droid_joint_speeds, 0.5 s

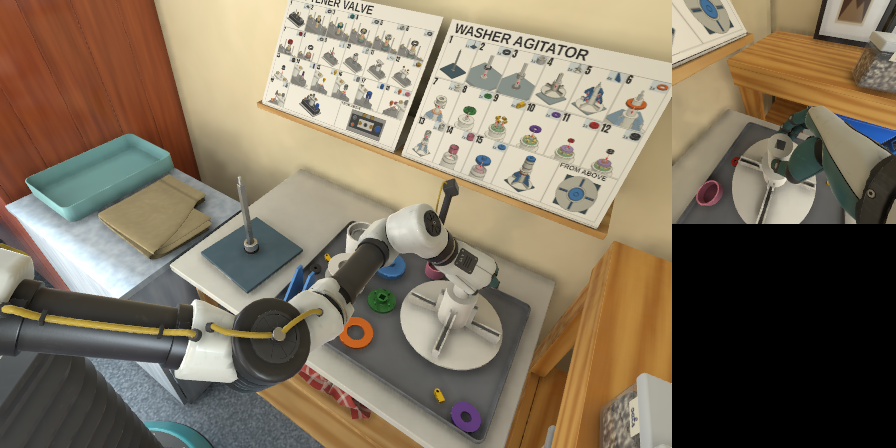R joints 11 61 58 16 -61 115, 362 -827 238, 47 -24 -85, -46 -89 0, 32, tips 14 23 124, 25 70 125, 5 69 125, -9 40 59, -21 39 54. Torso joints 425. Base. Camera -150 -572 820, 73 4 -68, 8 -100 3

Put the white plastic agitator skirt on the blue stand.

[-0.02, 0.04, 0.04, 0.04, -0.03, 0.01, 0.83, 0.000, 0.000, 0.000, 0.000, 0.000, 0.000, 0.000, 0.000, 0.000, -0.002, 0.002, -0.003, -0.001, 0.002, -0.003, 0.000, 0.000, 0.000, 0.000]
